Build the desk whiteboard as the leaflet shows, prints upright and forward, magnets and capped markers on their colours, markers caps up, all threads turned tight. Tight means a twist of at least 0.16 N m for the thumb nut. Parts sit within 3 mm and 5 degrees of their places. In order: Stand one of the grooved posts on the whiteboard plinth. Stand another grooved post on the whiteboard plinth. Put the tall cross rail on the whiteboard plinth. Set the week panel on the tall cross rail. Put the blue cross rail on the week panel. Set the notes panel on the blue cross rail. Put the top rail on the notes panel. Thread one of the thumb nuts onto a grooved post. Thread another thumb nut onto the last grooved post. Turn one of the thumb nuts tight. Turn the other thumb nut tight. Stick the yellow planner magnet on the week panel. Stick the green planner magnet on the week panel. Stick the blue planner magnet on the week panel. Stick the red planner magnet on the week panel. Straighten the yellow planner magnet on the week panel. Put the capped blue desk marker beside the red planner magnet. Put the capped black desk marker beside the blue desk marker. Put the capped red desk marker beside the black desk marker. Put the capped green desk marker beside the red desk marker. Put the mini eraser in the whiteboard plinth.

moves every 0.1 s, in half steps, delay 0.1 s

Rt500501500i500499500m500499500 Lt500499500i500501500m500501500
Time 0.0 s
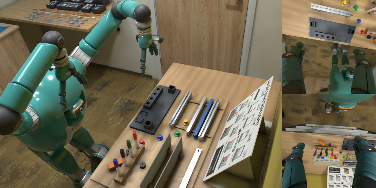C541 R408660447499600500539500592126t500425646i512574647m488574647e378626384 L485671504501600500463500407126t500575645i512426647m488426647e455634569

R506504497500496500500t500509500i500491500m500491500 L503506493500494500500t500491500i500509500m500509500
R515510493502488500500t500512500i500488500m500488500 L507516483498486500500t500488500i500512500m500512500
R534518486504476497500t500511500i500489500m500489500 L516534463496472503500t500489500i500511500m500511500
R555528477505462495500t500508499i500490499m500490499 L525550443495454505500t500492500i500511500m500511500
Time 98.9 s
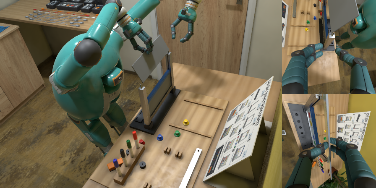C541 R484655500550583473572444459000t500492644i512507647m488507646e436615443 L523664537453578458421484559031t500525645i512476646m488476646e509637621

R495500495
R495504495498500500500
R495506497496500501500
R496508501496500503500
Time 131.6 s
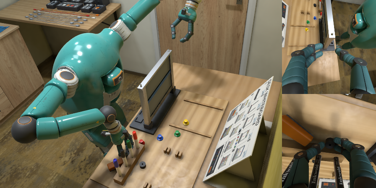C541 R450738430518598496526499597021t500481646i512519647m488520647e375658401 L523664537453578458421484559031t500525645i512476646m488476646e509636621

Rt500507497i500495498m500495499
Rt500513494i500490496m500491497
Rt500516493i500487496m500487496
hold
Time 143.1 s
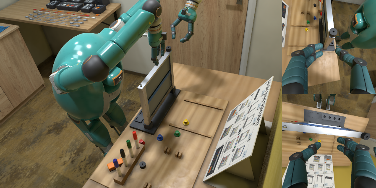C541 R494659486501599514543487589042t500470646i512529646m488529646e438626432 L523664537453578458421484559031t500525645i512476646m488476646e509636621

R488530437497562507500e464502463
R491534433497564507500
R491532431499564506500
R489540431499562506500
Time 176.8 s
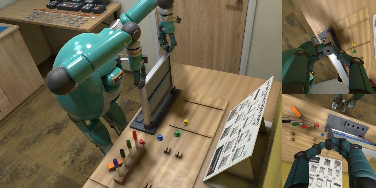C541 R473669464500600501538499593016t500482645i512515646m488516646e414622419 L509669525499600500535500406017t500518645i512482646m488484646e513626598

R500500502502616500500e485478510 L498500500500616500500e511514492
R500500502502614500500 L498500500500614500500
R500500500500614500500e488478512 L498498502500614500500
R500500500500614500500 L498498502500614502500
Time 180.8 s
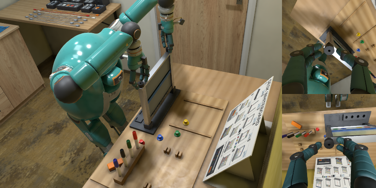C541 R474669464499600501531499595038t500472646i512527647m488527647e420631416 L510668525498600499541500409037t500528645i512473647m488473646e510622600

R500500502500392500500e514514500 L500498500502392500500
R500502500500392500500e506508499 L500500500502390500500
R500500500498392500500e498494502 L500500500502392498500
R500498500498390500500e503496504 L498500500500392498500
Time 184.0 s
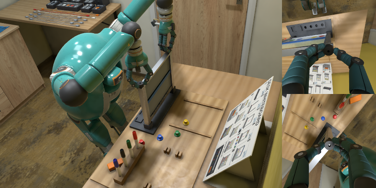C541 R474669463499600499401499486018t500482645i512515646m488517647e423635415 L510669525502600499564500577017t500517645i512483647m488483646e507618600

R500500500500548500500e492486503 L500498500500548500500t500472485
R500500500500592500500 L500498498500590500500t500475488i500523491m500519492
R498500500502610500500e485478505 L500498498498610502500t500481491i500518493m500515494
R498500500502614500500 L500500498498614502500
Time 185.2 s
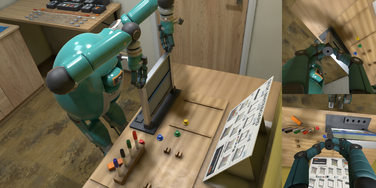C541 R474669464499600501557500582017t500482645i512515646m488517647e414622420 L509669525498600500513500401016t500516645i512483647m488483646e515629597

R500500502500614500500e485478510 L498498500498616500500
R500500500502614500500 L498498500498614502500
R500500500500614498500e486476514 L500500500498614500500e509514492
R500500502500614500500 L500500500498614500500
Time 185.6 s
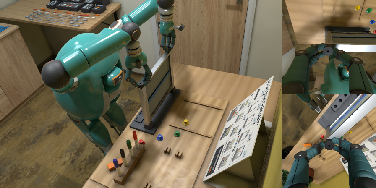C541 R474669464501600501600499509017t500482645i512515646m488517647e411617422 L509669525498600501432500426016t500516645i512483647m488483646e518633595

R500500502500616500500e491476518 L498498502500614500500
R502500500500616500500 L500498502500614502500e507512493
R502500500500612498500e497490507 L500500502498612502500e498502500
R502500500500610498500 L500498502498610500500
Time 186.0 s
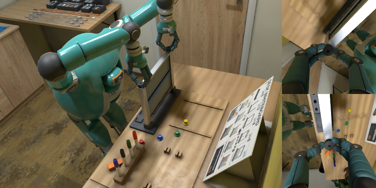C541 R474669464501600500571499429017t500482645i512515646m488517647e410613425 L509669526499600502400499504016t500516645i512483647m488483646e519635594

R502500500502608500500e500500502 L502498500498608500500e500496502
R502500500502610500500e505508495 L502500500500610502500
R500500498500610500500 L500498500500610500500
R500500498500610500500t500521490e502500500 L500500500498610500500e507516495
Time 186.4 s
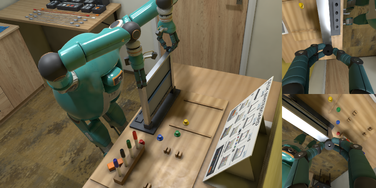C541 R474669464500600499495499400017t500482645i512515646m488517647e410613426 L510669525501600501436500577016t500516645i512483647m488483646e520637594

R500500500500576500500 L500500502500576502500
Rt500521491
L500498498500506500500
R500498500500500500500
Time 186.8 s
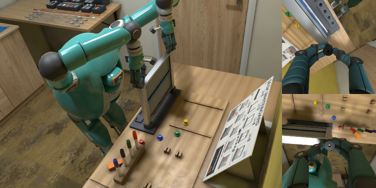C541 R474669464500600499463499407017t500482645i512515646m488517647e411613425 L510669525501600501465500594016t500516645i512483647m488483646e520638594

L500500500
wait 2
R498500500500500498500t500513495i500491497m500489496 L500498500500498500500t500488496i500511497m500509497
R496498501500498498500t500502499i500498499m500498499 L498498498500496500500t500498500i500502500m500502500e494488503
R496498499500494498500t500499500i500501500m500501500 L498498498500494500500t500501500i500499500m500499500e490480504
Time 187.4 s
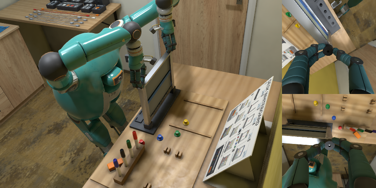C541 R474669464501600499463499407018t500481645i512515647m488517647e410613425 L510669525501600501464500593017t500517645i512483647m488483646e520637594

R498498498500490500500t500498500i500502500m500502500 L500498500500490500500t500502500i500498500m500497500e492484501
R500498500500474500500t500497500i500503500m500503500 L500498500500474500500t500503499i500497499m500496499e492486503
R500498502500452500500t500494500i500507500m500507500e511526482 L500496500500452500500t500506499i500494499m500494499
R500498500500424500500t500492500i500510500m500508500 L500498500502424500500t500509499i500491499m500492500
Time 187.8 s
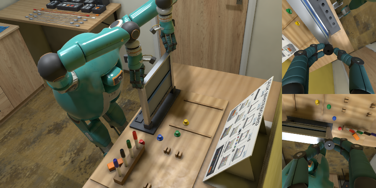C541 R474669464501600499478499402024t500478646i512518647m488520647e411615423 L509668525501600501450500587023t500521645i512480647m488480646e518634595

R500500498498402500500t500495500i500508500 L500500500502402500500t500507500i500493500m500494501
R500500498498394500500 L500500500500392498500i500497500
R500500500500392500500e510520488 L500500500500390498500e489480506
R500500500500390500500e505512493 L500500500502392500500
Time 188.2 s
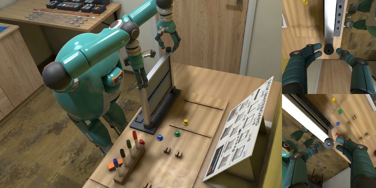C541 R474669464502600499540499408038t500472646i512527647m488527647e413620420 L510668525501600502408500540037t500528645i512473646m488474646e517632595

R500500500498390500500 L500500500500392500500
R500500500498392500500e511516492 L500500502500390500500e489484508
R502500500498392500500 L500498502500390500500
R500500500498390500500 L500500500500392500500
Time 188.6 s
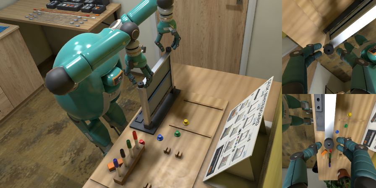C541 R474668464502600501597498477038t500472646i512527647m488527647e415624418 L509668525499600502413500450038t500528645i512473646m488473647e514627597

R500502500498390502500e513520494 L502502500502390500500e487482506
R500500500500392500500 L502500500502390498500
R500500500500392500500 L498498500502392498500
R500500500498390500500e515520495 L498498500500392500500
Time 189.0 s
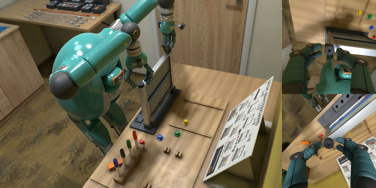C541 R474669464501600502582498557038t500472646i512527647m488528647e418629416 L510668525498600501478500402038t500528645i512473646m488473647e512623598

R500500500498390500500 L500500500500390500500
R500500502498390500500 L500500500502390500500
R500500500498392500500e516516499 L500500500502392500500
R500500500498392500500e508506501 L500500500500392500500
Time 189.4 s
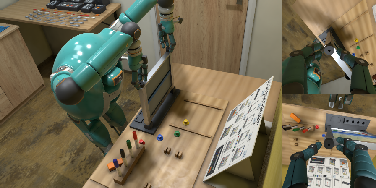C541 R474669464500600501513499599038t500472646i512527647m488528647e421634415 L509668525498600500558501418038t500528645i512473646m488473647e509621600

R500500500498392500500e498494502 L500500502500390498500
R500500500498390500500e498494502 L500500502502390498500
R500500500500390500500e501494504 L500500500502392500500
R500500500500390500500 L500498498500392500500e502502500
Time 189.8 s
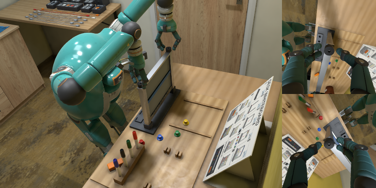C541 R474669464499600500435499576038t500472646i512527647m488528647e421633416 L510668526500600499599500487038t500528645i512473646m488473647e506616600

R500500500498392500500e500500500 L500502500500390500500
R502502502498390500500e500500502 L502504500500390500500e504506499
R500500502498398500500 L498500500500398500500
R498502500500436500500 L498502500502436500500
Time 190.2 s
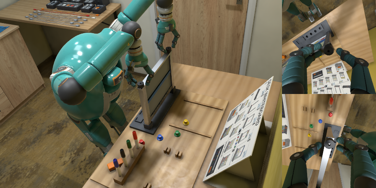C541 R474669464499600499400499504038t500472646i512527647m488528647e423634416 L510668525501600499577500564038t500528645i512473646m488473647e507618600

L500500498500478500500
hold
L500500502
Rt500505500i500495500m500495500 Lt500497500i500504500m500504500
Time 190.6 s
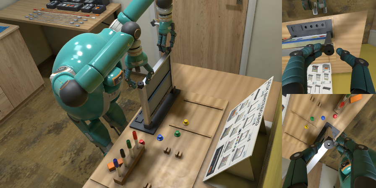C541 R474669464500600499401500486038t500472646i512527647m488528647e423635415 L509669525501600499563500578038t500528645i512473646m488473647e506617600

R500502498498500500500m500494500 L502500498t500496500m500505500
Rt500505500i500494500m500494500 Lt500496500i500504500m500505500
Rt500505500i500494500m500494500 Lt500496500i500504500m500505500
Rt500505500i500494500m500494500 L502500500t500496500i500504500m500505500
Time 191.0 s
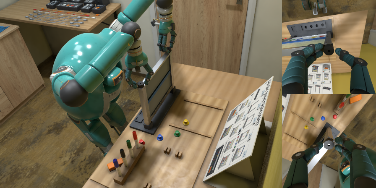C541 R474669464499600498401499486028t500477646i512522647m488522647e423635415 L510669525501600499563500578030t500524645i512477646m488478647e506617600

Rt500505500i500494500m500494500 Lt500496500i500504500m500505500
Rt500503500i500494500m500493500 Lt500496500i500504500m500505500
Rt500500499i500494500m500498499 Lt500496500i500504500m500505500
Rt500502499i500499499m500497498 Lt500501500i500504500m500500499
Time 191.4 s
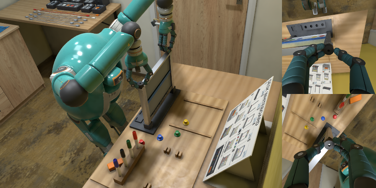C541 R474669464499600498401499486020t500480646i512516647m488518648e423635415 L510668525501600499563500578021t500521645i512481646m488482647e506617600

Rt500514495i500492497m500490496 Lt500499500i500499500m500501500
Rt500525490i500485493m500482493 Lt500488496i500507498m500509497
Lt500478490i500514494m500517493
Rt500521490i500484493m500482493 Lt500479491i500516494
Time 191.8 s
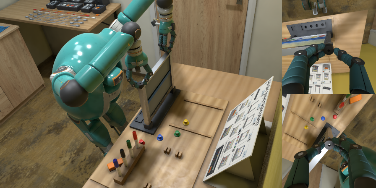C541 R474669464499600498401499486017t500482645i512515647m488517647e423635415 L510669525501600499563500578018t500519645i512483646m488484646e506617600

R500500500500508500500 L500500500500508500500t500479491i500517494m500517493
R500498498500548500500e492486503 L500500500500548500500
R500498498500590500500t500520491 L498500500500592500500t500480491i500516494
R500498498502610500500e485478505 L498500502500612500500t500481492i500515494m500516494
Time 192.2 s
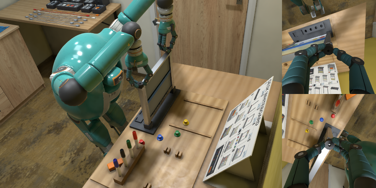C541 R474669463499600498402499522016t500482645i512515646m488517647e422633416 L510669525501600499587500550017t500518645i512483646m488485646e508619600

R500500498502614500500 L500500502500614500500
R500498498500614500500e485476507 L500500500500614500500
R500498500500616500500 L500500500500614500500
R500498500500614500500 L500500500498614500500
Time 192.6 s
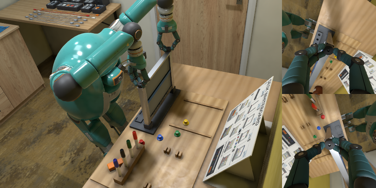C541 R474669463498600500454499589016t500482645i512515646m488517647e418628417 L510669525500600499594500466017t500518645i512483646m488485646e511623599

R498500500500614500500e483478507 L500500500500616502500e512516496
R498500500500616500500 L500500500500616502500
R498498500500614500500e485478508 L498500500500614500500
R500498502500614500500t500522490i500483493m500481493 L500500500498614500500
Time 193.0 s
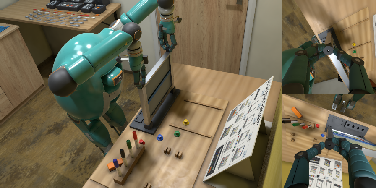C541 R474669463498600501538499592016t500483645i512515646m488517647e415623419 L510669525499600500535501406017t500518645i512483646m488485646e514627598

R500498502500614498500t500520491i500484493m500482493e484476511 L500500500498616500500
R500500502500616498500 L500500500500616500500e509512491
R498500502502614500500 L498500500500614500500
R500498502502614500500e488478512 L498500498500614502500
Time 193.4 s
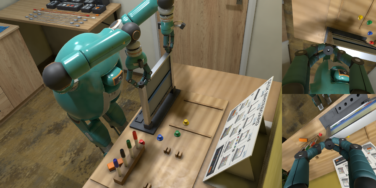C541 R474669464500600502595499530016t500482645i512515646m488517647e412619421 L510669525499600501450501413017t500518645i512483646m488485646e517631596

R502498502500616500500 L500500500500616502500
R502498502500614500500e489476518 L500500500498616500500
R500500500500612500500 L498500500498614500500e509516491
R502498500500612500500e493486509 L498498500500612500500e500500498
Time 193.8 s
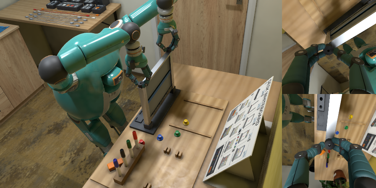C541 R474669464501600501585500447016t500482645i512515646m488517647e410614425 L509669525500600502402501483017t500518645i512484646m488485646e519635594

R502498500502610498500 L500500500500610500500i500515494e498496500
R502500500502610498500e502502500 L500500500500610502500m500515494e502504500
R500500500500610500500 L498500500500608502500e502504500
R502498498500610500500e504500501 L500500500500610502500e502504500
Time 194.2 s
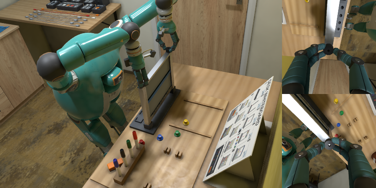C541 R474669464501600500517499401016t500482645i512515646m488517647e409612425 L509669525502600502421500561017t500518645i512484646m488485646e519635594

R502498500500608500500 L500498502500608500500
R500500500502576500500 L500498500500576500500
R500498500500532500500 L500500500500532500500
hold
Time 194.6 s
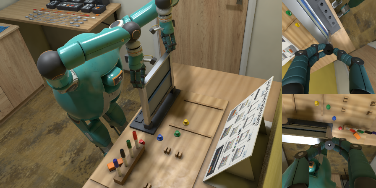C541 R474669464501600499463499407016t500482645i512515646m488517647e410612426 L510669525502600501465500594017t500518645i512484646m488485646e520637594

hold
R498498500500498500500t500514495i500489496m500488496 L500498500500498502500t500487495i500510496m500510496
R496498501500496500500t500503499i500497499m500497499e499506492 L500496500t500497499i500502499m500502499
R496498501500494500500t500499500i500501500m500501500e502512489 L500496500500496500500t500501500i500499500m500499500
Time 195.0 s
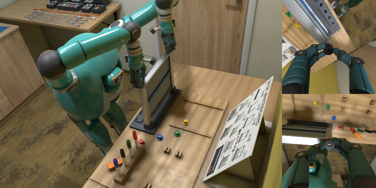C541 R474669464501600499464499407018t500482646i512515647m488517647e410612426 L510669525501600501464500593018t500519645i512483646m488484646e520637594

R498498498500490500500t500498500i500502500m500502500e503512491 L500498498500490500500t500502500i500498500m500498500e498490500
R498498498500474500500t500497500i500503500m500503500 L500498500500472500500t500503500i500497500m500497500e489478506
R500496500500452500500t500496500i500507500m500505500 L500496500500452500500t500505500i500495500m500493500e485472508
R500498500498424500500t500491499i500510499m500509499 L498498500502428500500t500507500i500492500m500491500
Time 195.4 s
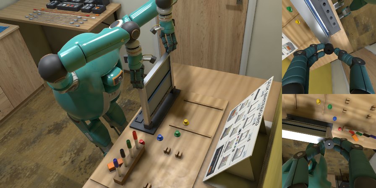C541 R474669464501600499484499401025t500478646i512519647m488521647e410614424 L510668525501600501445500584025t500523645i512480646m488480646e518633595

R500502500498400500500t500493500i500508500m500507500 L500502500502408500500t500505500
R500500500500390500500t500496500 L500500500500398500500e489482508
R500500500500388500500m500501500 L500500500500396500500t500501500
R500498500500386500500e510520488 L500498500502396500500
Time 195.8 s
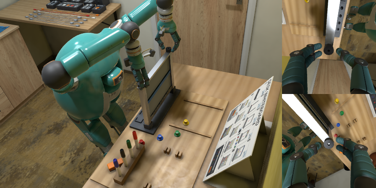C541 R474669464502600500560499420038t500471646i512526647m488527647e413620420 L509668525500600502403500525037t500528645i512473646m488473646e516630596

R500502498498386500500e505512493 L500500500502398500500
R500500500498386500500 L500500500500396500500
R500500502498388500500e511516492 L500500502500398498500e487484508
R500500500498388500500 L502500502502398498500
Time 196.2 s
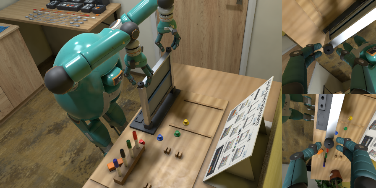C541 R474669464502600501600498494038t500471646i512526647m488527647e414623418 L509668525499600502414500449037t500528645i512473646m488473646e514627597

R500500500498388500500 L500500500502396500500
R502500500498388502500e515520493 L500500500500398500500e487482506
R502500500500386502500 L500500500500398500500
R498500500500388500500 L500500500502398500500
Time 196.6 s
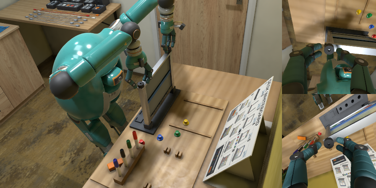C541 R474668464500600502569499572038t500471646i512526647m488527647e418628417 L510668525498600500475500403037t500528645i512473646m488473646e511623599

R500502500498388500500e513518496 L500500500502396500500
R500500500498388500500 L500498500502396500500
R500500500498388500500 L500500502502398500500
R500502500498386500500e514516498 L500502500500398498500
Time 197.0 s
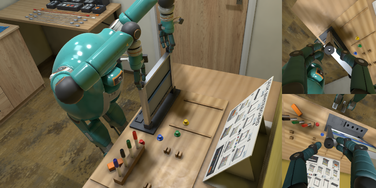C541 R474669464499600501502499600038t500471646i512526647m488527647e420631416 L509668525498600500543501410037t500528645i512473646m488473646e510621599

R500502500498394500500e508506501 L500502500500404498500
R500502502500434500500 L500500500500440500500
L500502500
R500500500
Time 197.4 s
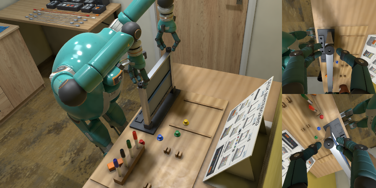C541 R474669464499600500443499582038t500471646i512526647m488527647e422634415 L510668525499600498584500446037t500528645i512473646m488473646e508619600

R500498500500500500500 L500500500500500500500
hold
Rt500505500i500496500m500495500 Lt500496500i500504500m500504500
R500500498i500495500 L500500500502500500500t500495500m500505500
